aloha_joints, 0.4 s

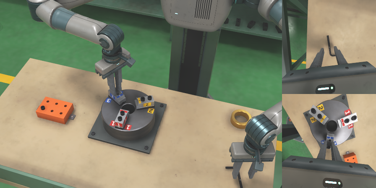R joints 89 46 -87 121 -89 93 15, 511 -206 132, -1 0 -100, 87 -50 -1, 19. L joints 89 43 -100 84 90 -79 59, 680 317 43, 0 0 -100, 32 -95 0, 44. Torso joints 725. Base. Camera 1361 171 1137, -63 -20 -75, -30 95 -1
[1.556, 0.748, -1.753, 1.465, 1.578, -1.379, 1.038, 0.34, 1.557, 0.799, -1.516, 2.114, -1.549, 1.618, 0.269, 0.15, 0.725, 0.000, 0.000, 0.000]

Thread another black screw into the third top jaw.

[1.558, 0.754, -1.753, 1.476, 1.576, -1.379, 1.043, 0.34, 1.551, 0.865, -1.507, 2.141, -1.557, 1.620, 0.231, 0.15, 0.725, 0.001, 0.000, 0.000]
